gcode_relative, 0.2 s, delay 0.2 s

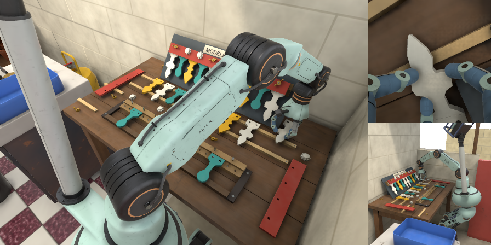R 532 -205 30, -16 0 -99, 84 53 -14, 42, tips 0 -24 144, 29 14 146, -28 11 145. Base. Camera -157 -234 676, 55 43 -71, 60 -80 -2

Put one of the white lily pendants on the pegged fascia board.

G91 G1 X-19.0 Y0.7 Z12.5 A0.0 B0.0 C0.0 S26.8
